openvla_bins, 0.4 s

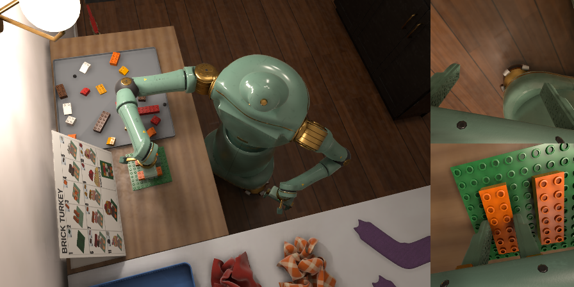R -260 114 1340, -10 42 90, -29 -88 38, 30. L 306 295 1702, -11 42 90, -86 -49 13, 110. Base. Camera 2122, 11 -42 -90

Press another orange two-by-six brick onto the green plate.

129 129 129 129 128 130 47 128 128 128 128 128 128 255 128 128 128
